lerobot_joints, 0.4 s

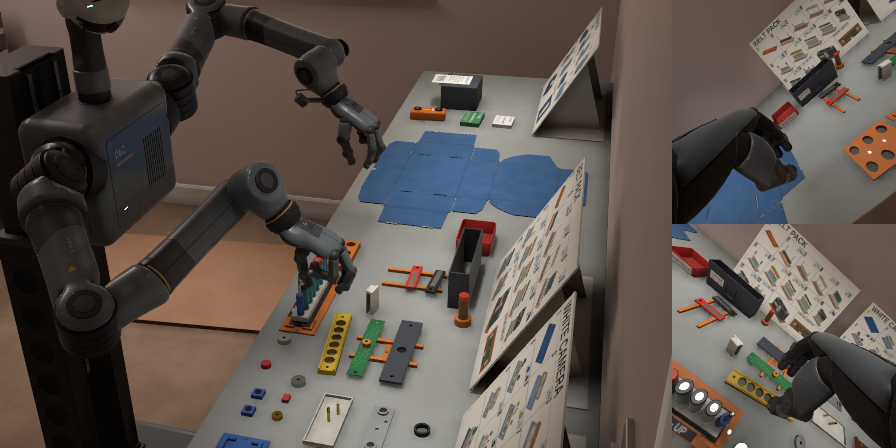R joints 42 54 -44 131 38 -88 64, 530 -97 966, 1 3 -100, 99 11 1, 42, tips 17 17 124, 26 76 125, 6 76 124, -13 40 66. L joints 83 120 -87 123 -87 45 -159, 468 333 1011, 1 0 -100, -100 5 -1, 20, tips 17 -28 124, 25 -65 125, 6 -65 125, -13 -40 67. Torso joints 612. Base. Camera 983 -1344 1789, -29 83 -47, 95 31 -3
{"right_j1.pos": 41.9, "right_j2.pos": 53.7, "right_j3.pos": -43.9, "right_j4.pos": 131.0, "right_j5.pos": 38.0, "right_j6.pos": -88.1, "right_j7.pos": 64.5, "right_grip.pos": 44, "right_thumb_x.pos": 16.8, "right_thumb_y.pos": 17.2, "right_thumb_z.pos": 123.7, "right_index_x.pos": 26.2, "right_index_y.pos": 75.7, "right_index_z.pos": 124.6, "right_middle_x.pos": 5.6, "right_middle_y.pos": 75.9, "right_middle_z.pos": 124.4, "right_ring_x.pos": -13.1, "right_ring_y.pos": 40.2, "right_ring_z.pos": 66.5, "left_j1.pos": 83.4, "left_j2.pos": 120.5, "left_j3.pos": -86.7, "left_j4.pos": 123.3, "left_j5.pos": -86.9, "left_j6.pos": 45.1, "left_j7.pos": -158.7, "left_grip.pos": 21, "left_thumb_x.pos": 17.0, "left_thumb_y.pos": -28.5, "left_thumb_z.pos": 123.6, "left_index_x.pos": 25.2, "left_index_y.pos": -65.4, "left_index_z.pos": 125.1, "left_middle_x.pos": 5.6, "left_middle_y.pos": -65.4, "left_middle_z.pos": 124.8, "left_ring_x.pos": -13.1, "left_ring_y.pos": -40.1, "left_ring_z.pos": 66.6, "t1.pos": 611.9, "forward.pos": 0.0, "left.pos": 0.0, "turn_left.pos": 0.0}

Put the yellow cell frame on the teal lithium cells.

{"right_j1.pos": 38.5, "right_j2.pos": 52.9, "right_j3.pos": -47.6, "right_j4.pos": 124.3, "right_j5.pos": 33.0, "right_j6.pos": -80.0, "right_j7.pos": 60.3, "right_grip.pos": 44, "right_thumb_x.pos": 16.9, "right_thumb_y.pos": 17.2, "right_thumb_z.pos": 123.7, "right_index_x.pos": 26.0, "right_index_y.pos": 75.8, "right_index_z.pos": 124.5, "right_middle_x.pos": 5.6, "right_middle_y.pos": 76.0, "right_middle_z.pos": 124.3, "right_ring_x.pos": -13.2, "right_ring_y.pos": 40.4, "right_ring_z.pos": 66.0, "left_j1.pos": 83.5, "left_j2.pos": 120.5, "left_j3.pos": -86.7, "left_j4.pos": 123.2, "left_j5.pos": -86.9, "left_j6.pos": 45.1, "left_j7.pos": -158.8, "left_grip.pos": 22, "left_thumb_x.pos": 17.1, "left_thumb_y.pos": -28.6, "left_thumb_z.pos": 123.6, "left_index_x.pos": 24.9, "left_index_y.pos": -65.4, "left_index_z.pos": 125.1, "left_middle_x.pos": 5.6, "left_middle_y.pos": -66.1, "left_middle_z.pos": 124.7, "left_ring_x.pos": -13.2, "left_ring_y.pos": -40.2, "left_ring_z.pos": 66.1, "t1.pos": 612.0, "forward.pos": 0.2, "left.pos": 0.0, "turn_left.pos": 0.0}
